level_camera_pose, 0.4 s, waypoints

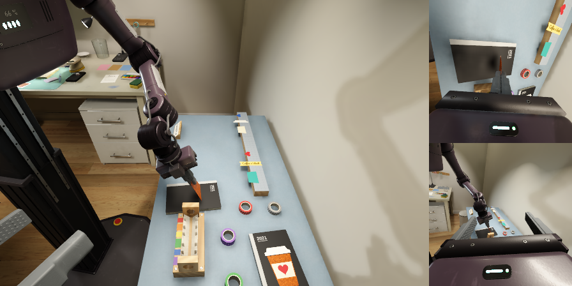R -168 214 110, 42 7 91, 87 -31 -38, 110. L -55 531 454, 42 90 6, 90 -43 12, 0. Base. Camera 628, 2 63 77, 100 -3 0
R458554277542507591587469462110 L486633364542590506590457512000 B500500500

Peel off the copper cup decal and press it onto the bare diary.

R458553278 L485634362542591506590458512000
